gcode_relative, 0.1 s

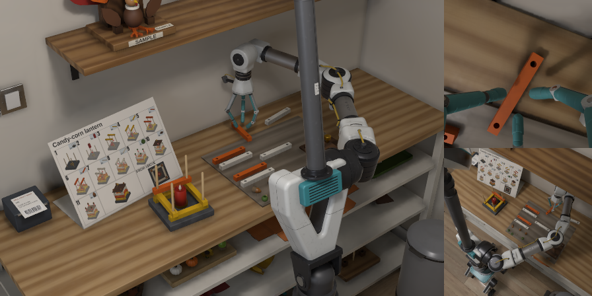R 738 -226 49, 0 0 -100, -12 -99 0, 35, tips 0 -24 199, 20 12 199, -21 12 200. Base. Camera -1100 1053 1482, 69 -45 -57, -54 -84 0

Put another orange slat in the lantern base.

G91 G1 X0.0 Y0.0 Z-1.7 A0.0 B0.0 C0.0 S34.6
